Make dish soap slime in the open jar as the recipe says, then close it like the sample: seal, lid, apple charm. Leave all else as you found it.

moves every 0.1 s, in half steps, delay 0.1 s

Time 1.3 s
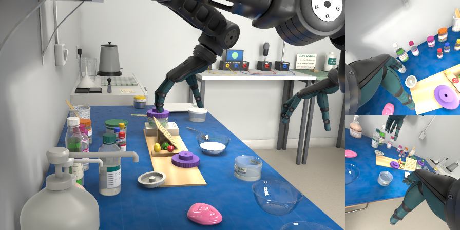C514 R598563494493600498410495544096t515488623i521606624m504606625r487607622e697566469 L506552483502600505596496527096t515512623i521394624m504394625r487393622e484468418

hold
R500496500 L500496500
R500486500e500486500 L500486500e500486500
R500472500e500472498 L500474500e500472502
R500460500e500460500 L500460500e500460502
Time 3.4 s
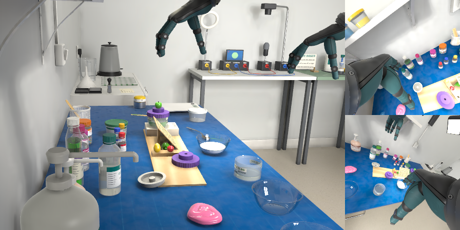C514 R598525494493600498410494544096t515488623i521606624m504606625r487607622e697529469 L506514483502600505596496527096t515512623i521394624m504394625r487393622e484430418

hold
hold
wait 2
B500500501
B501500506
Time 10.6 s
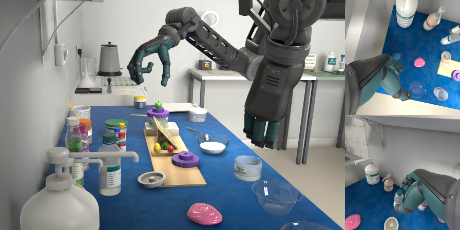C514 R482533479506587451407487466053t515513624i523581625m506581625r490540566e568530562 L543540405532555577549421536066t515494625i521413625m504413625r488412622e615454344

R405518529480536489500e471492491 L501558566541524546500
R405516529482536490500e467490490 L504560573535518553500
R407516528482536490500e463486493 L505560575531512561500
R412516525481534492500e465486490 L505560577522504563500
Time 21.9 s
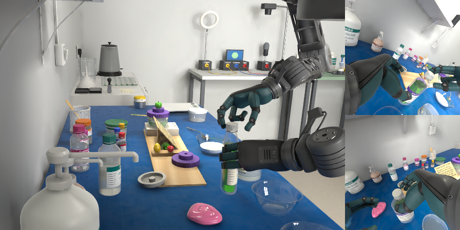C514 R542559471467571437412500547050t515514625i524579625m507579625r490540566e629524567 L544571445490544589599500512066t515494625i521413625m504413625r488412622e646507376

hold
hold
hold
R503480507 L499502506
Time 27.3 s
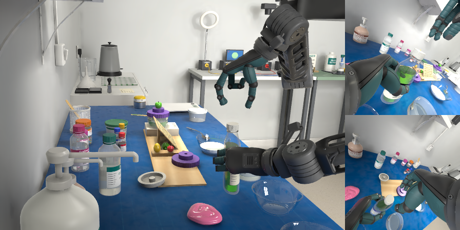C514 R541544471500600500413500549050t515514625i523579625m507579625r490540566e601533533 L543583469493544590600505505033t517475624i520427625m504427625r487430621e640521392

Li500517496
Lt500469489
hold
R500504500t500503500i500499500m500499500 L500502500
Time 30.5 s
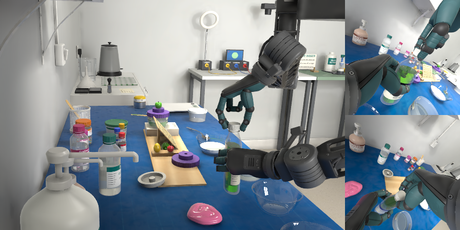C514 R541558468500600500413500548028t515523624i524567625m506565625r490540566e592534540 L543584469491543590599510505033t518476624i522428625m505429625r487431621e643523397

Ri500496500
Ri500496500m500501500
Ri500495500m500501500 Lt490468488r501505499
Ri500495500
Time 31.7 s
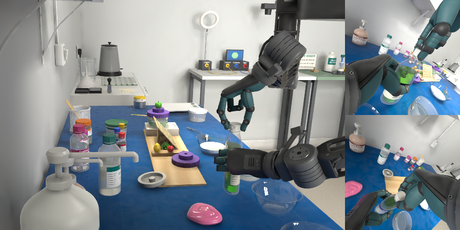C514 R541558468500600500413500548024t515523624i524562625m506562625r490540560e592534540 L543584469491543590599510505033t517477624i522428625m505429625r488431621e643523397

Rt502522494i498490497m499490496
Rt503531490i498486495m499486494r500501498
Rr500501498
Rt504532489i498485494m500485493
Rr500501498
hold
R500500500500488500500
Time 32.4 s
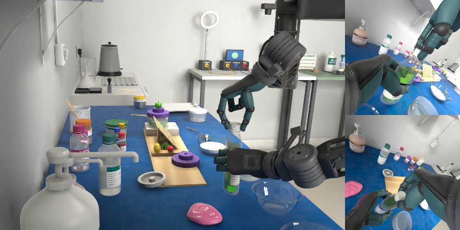C514 R541558468500600500413500548022t515524624i524561625m507561625r490542557e592534540 L543583469491543590599510505033t517476624i522428625m505428625r488431622e643523397

R500500500500476500500
R500500502500468500500 Lt490469489i499515497
R500500500500466500500t502536486i497483493m498484492r500501500
R500500500500466500500t501540483i496481492m498482491
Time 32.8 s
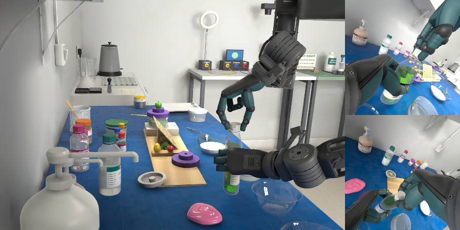C514 R541558468500600500405500533021t518524624i524561625m507560625r490542556e590535546 L543583469491543590599510505033t517477624i522428625m505428625r488431622e643523397

R500500500500468500500t500543480i496479491m498481490
R500500500500468500500t499543481m499482491
R500500498498470500500t497543481e478496534
R500500498498478500500m496483491
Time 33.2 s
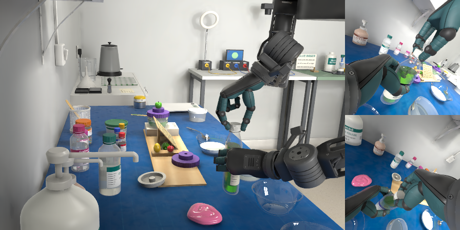C514 R541558469500600501401500511021t523524624i525561625m509558624r490543556e587535553 L543583469491543590599510505033t517477624i522428625m505429625r488431621e643523397

R500500498500490500500t493543480m496484491
R503500497
hold
R502500499500498500500t492543480
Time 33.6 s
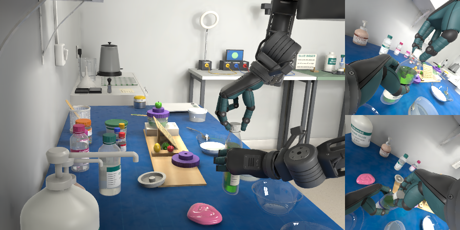C514 R541558468500600501400500504021t523524624i525561625m509558624r490543556e586534554 L543583469490543590599510506033t517477624i522428625m505429625r488431621e643523398

R502500499500492500500
R500500498500484500500
R500500498500480500500t491543481i496480492
R502500499498480500500
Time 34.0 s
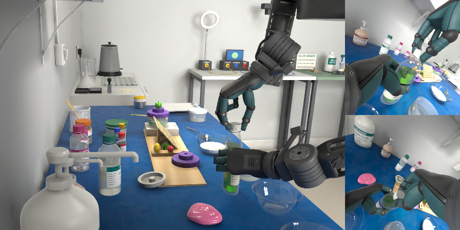C514 R541558469500600501400500498021t523524624i525561625m509558625r490543556e584534556 L543583469490543590599510506033t517477624i522428625m505429625r488431621e643523398

R502500499498486500500t491543480
hold
Rt503540482i495482493m495478489
Rt511539484i495484494m494476488
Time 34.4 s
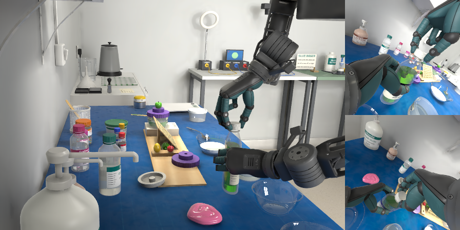C514 R541558468500600499401500490018t503527622i526558624m511563626r490543556e584534558 L543583470491543590599510505033t517477624i522428625m505428625r488431621e643523398

Rt514536486i496487495m495478490
Rt514530490i497490496m496481492
Rt512525493i497491497m497484494r500501499
Rt509517496i498494498m501488495r499501498
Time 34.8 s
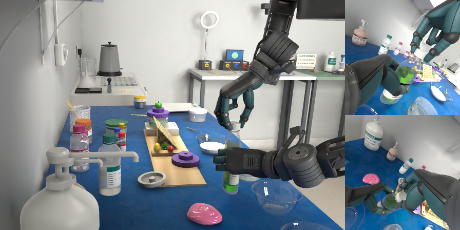C514 R541558468499600499401499490020t509525624i525560625m504562626r490543556e584534558 L543583470491543590599510505033t516476624i522428625m505428625r488431622e643523398

R501502504502498499500t505515497i498494498m501490496
R501502504502484499500r500499500
R501502502500466498500
R501502504500446498500
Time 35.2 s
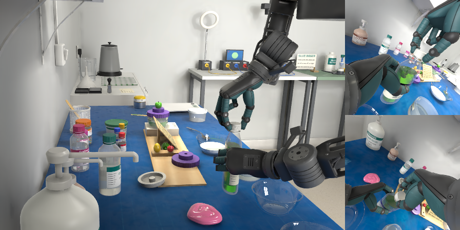C514 R541558468500600500402500482022t515524625i525562626m506561625r490543555e581533561 L543583470491543590599510505033t516476624i522428625m505428625r488430622e643523397

R501502504500434498500t499517495i498492497m500492496
R499502504500428498500e442472564
R499502504500428500500
R499500504500428500500
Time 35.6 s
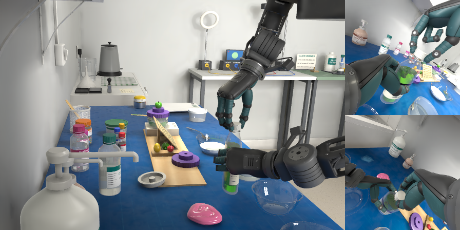C514 R541558468500600500421500439022t516524624i524562625m506561625r490543555e571528574 L543583470491543590599510505033t516476624i522428625m505428625r488430622e643523397

R501500504500426498500
R499502504500426498500
R497502505500428498500t497516496i498491497
R499500506500428498500
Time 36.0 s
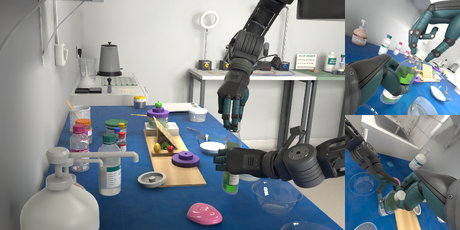C514 R541558468499600500463500407022t516524624i524563625m506561625r490543555e558520581 L543583470491543590599510505033t516476624i522428625m505428625r488430622e643523397

R497500505500426498500
R497502503502426500500
R497502503502428500500 Lt489470489i499516496r500507498
R497500503502428499500
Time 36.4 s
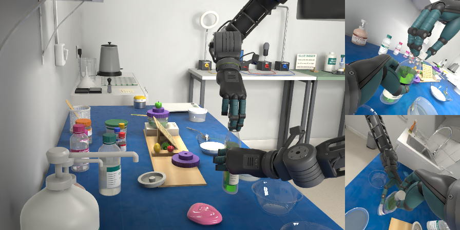C514 R541558468499600500514500401022t515524624i524563625m506562625r490543555e545511580 L543583470491543590599510505033t516476624i522428625m505428625r488430622e643523397

R495500505502426499500
R495502503500426498500
R497502503500426498500
R497500503502426500500
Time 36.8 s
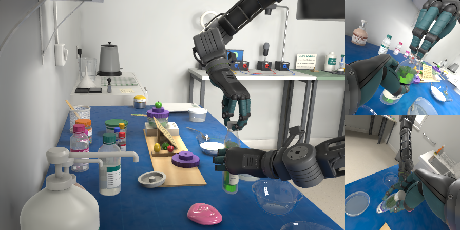C514 R541558468500600499562499422022t515525624i524563625m506562625r490543555e536507572 L543583470491542590599510505033t516476624i522427625m504428625r488430621e642523397

R495500503502426500500
R495500503502426500500
R497500503502426500500
R497500503501426502500
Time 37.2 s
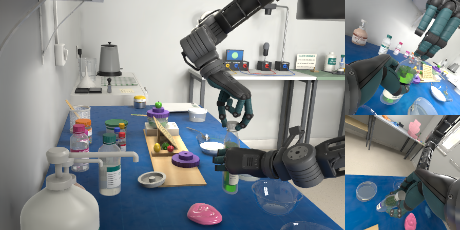C514 R541558468500600499593499464023t514525624i524563625m506563625r490543555e530504560 L543583470491543590599510505033t516476624i522427625m504428625r488430621e642523397

R498500501501426502500
R496500501502426500500
R496500501502426500500t501515497m499489496e480474434
R496500501501426502500
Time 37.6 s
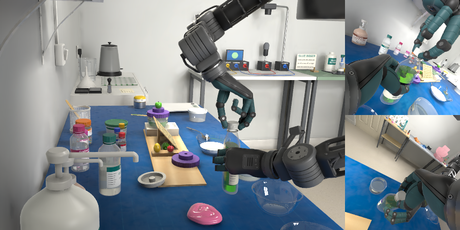C514 R541558468501600499599499516022t513525624i524563625m506563625r490543555e526500547 L543583470491543590599510505033t516476624i522427625m504428625r488430621e642523397

R496500501501426502500
R498500501501426502500e481456440
R496498501501426502500e479446442
R493498503501426502500e484450447
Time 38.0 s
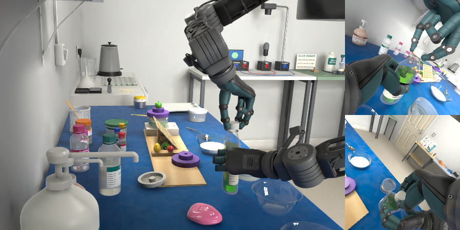C514 R542558468500600499577500564022t513525624i524562625m505562625r490543555e523492535 L543583470491543590599510505033t516475624i522427625m504427625r487430621e642523397

R496500501500426500500
R498500501502426500500e507498469
R498498501501428502500t503516496e517522479
R500498500500438502500e517524490
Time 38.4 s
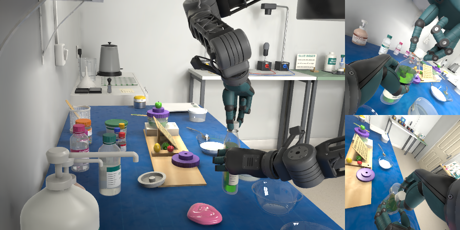C514 R541558468501600500534500594022t512524625i523562625m505562625r490543555e523491528 L543583470491542590599510505033t516476624i522427625m504428625r487430621e642523397

R498500500500452500500 Le499500498
R498500500502474500500
R498500500501490502500
hold
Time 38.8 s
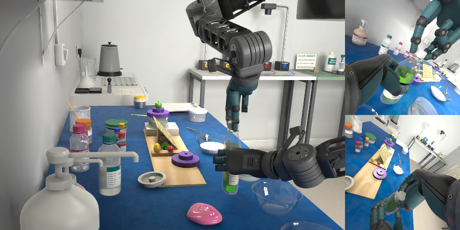C514 R541558468501600500506500600022t513524625i523561625m505561625r490543555e524491527 L543583469491543590599510505033t516475624i522427625m504427625r487430621e642523396

hold
R498496500 L507514497497500495500
R498494500 L507514497497500493500
R498492500 L507512497496500493500
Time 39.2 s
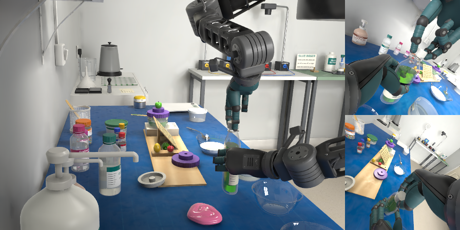C514 R541557468500600500505500600023t513524625i523561625m505561625r490543555e524491527 L543583470492543590600508505033t515476624i522427625m504427625r487430622e641522394

R498492500t503516496i499493498m501492497 L507514497496500493500
R498494500t503517496i499492498m500491497
Rm500491496
hold
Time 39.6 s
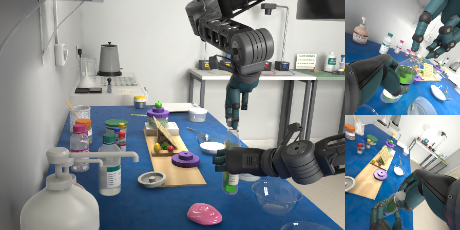C514 R541556468500600500505500600023t514524625i524561625m506561626r490543555e524491527 L543583469493544590600505505033t515476624i522428625m505427625r488429622e640521392

hold
R499478504e487476501 Lt492471489m501512496r501508497
R497456512e475454509
R491446539e462430530
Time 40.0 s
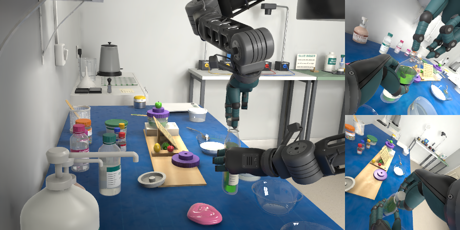C514 R541553469500600500505500600022t515523625i524561625m506561625r490543555e521486527 L543583469493544590600505505033t514476624i522428625m505427625r488429621e640521392

R488456569t501513497i499495498m500494498e455414551 L507510497r501507498
R485484589i499494498e460416565 L506492499
R485512593500502498500t501515496i499493498m500493497e475448570 L506468501494502501500t494470490r501506498
R489528575t501513497i499494498m500493497e488480561 L505436505486504509500
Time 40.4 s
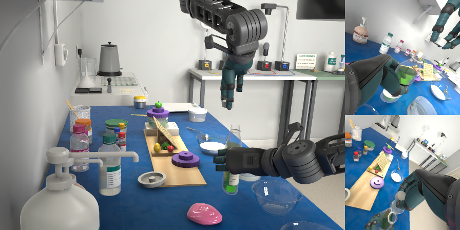C514 R538547484500600500505500600023t515523625i524562625m506561625r490543555e514471540 L544582469494545589600504505033t509477624i522430625m506428625r488427621e639519388

R488532551 L501414515477508519500t505468490i499510497m499511497r500508498
R495522523 L506422520469512526500t508468490r500508498e402438383
R498508508 L510446519465512529500e392442409
L512490517463512528500t508468490
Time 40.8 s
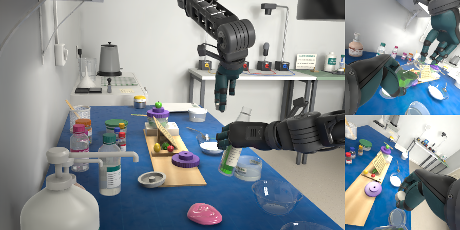C514 R536552493500600500506500600023t515523625i524562625m506561625r490543555e514471545 L545568472492560580598519496033t508478624i521431625m505428625r488426621e622508366

L516526520461514528500
L512554519463512528500
L506564512465510527500t506468490i499513497
L500552502463506528500
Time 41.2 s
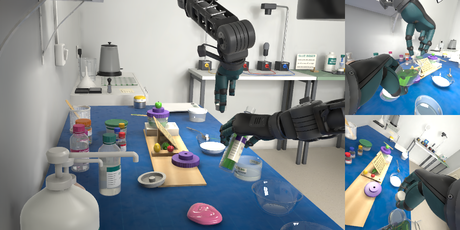C514 R536552493500600500506500600023t515523625i524562625m506561625r490543555e514471545 L547575475483576562591536481034t511477624i521430625m504428625r488428621e617511368

L492532492460504530500
L487522487460500530500
L491522488465500529500
L496518493472500524500
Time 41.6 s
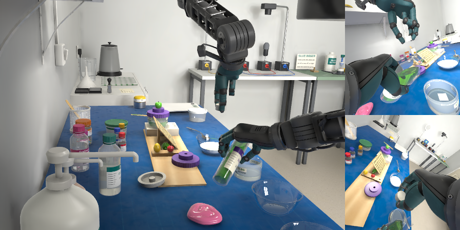C514 R536552493500600500506500600023t515523625i524562625m506561625r490543555e514471545 L545582472467585540582547468034t514477624i520429625m504428625r488429620e615514371

L496514493477500517500
L497506495488500509500
hold
L500500498
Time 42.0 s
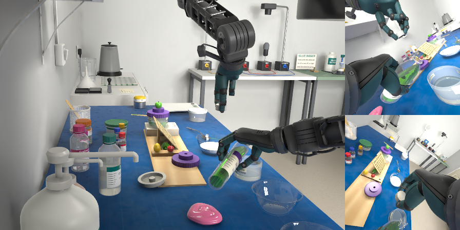C514 R536552493500600500506500600023t515523625i524562625m506561625r490543555e514471545 L544585471457586529576551461034t514477624i520429625m504428625r488429620e616515373

hold
Lt503468489i500514496r500504499
hold
L500498500497500503500
